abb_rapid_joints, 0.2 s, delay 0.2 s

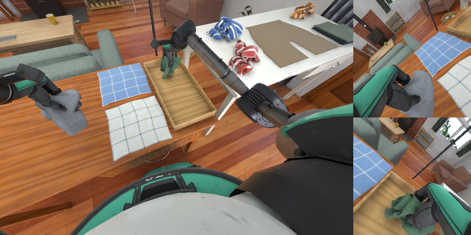R joints 52 24 -39 84 28 -71 23, 642 -130 871, 4 0 -100, 98 18 4, 12, tips 16 31 125, 22 58 126, 5 57 126, -13 53 123, -28 52 110. L joints 111 88 -107 138 56 -67 62, 423 271 952, 0 -1 -100, -100 -8 0, 10, tips 17 -30 125, 21 -55 126, 4 -54 126, -13 -49 122, -27 -49 109. Torso joints 243. Base. Head -15 55. Camera 121 -19 1276, 45 -15 -88, -26 -97 3
T_ROB_R: MoveAbsJ [52.1,23.7,-38.8,83.8,28.3,-71.4,23.4], vmax, fine, tool0;
T_ROB_R: g_MoveTo 11.7;
T_ROB_R: Set_thumb [15.5,30.7,124.7];
T_ROB_R: Set_index [21.7,57.9,125.9];
T_ROB_R: Set_middle [4.5,56.8,125.6];
T_ROB_R: Set_ring [-13.4,53.1,122.7];
T_ROB_R: Set_little [-27.9,51.9,109.7];
T_ROB_L: MoveAbsJ [111.5,88.0,-107.4,138.3,56.2,-67.4,61.9], vmax, fine, tool0;
T_ROB_L: g_MoveTo 9.7;
T_ROB_L: Set_thumb [16.9,-29.8,125.2];
T_ROB_L: Set_index [20.6,-54.8,126.1];
T_ROB_L: Set_middle [3.5,-54.1,126.1];
T_ROB_L: Set_ring [-13.2,-49.0,122.0];
T_ROB_L: Set_little [-27.4,-49.1,109.4];
Set_torso [243.5];
Set_base [0.0,0.0,0.0];
Set_head [-15.1,55.1];

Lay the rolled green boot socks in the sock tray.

T_ROB_R: MoveAbsJ [52.5,23.5,-38.9,83.2,31.0,-77.4,22.9], vmax, fine, tool0;
T_ROB_R: g_MoveTo 0.0;
T_ROB_R: Set_thumb [16.8,51.2,117.9];
T_ROB_R: Set_index [20.6,46.1,121.6];
T_ROB_R: Set_middle [4.1,51.0,123.6];
T_ROB_R: Set_ring [-12.9,50.8,121.3];
T_ROB_R: Set_little [-27.7,52.7,109.6];
T_ROB_L: g_MoveTo 0.0;
T_ROB_L: Set_thumb [16.4,-52.1,118.1];
T_ROB_L: Set_index [20.1,-42.8,122.0];
T_ROB_L: Set_middle [4.2,-47.2,123.0];
T_ROB_L: Set_ring [-12.8,-47.4,121.2];
T_ROB_L: Set_little [-27.3,-49.1,109.4];
Set_base [0.0,-0.2,0.0];
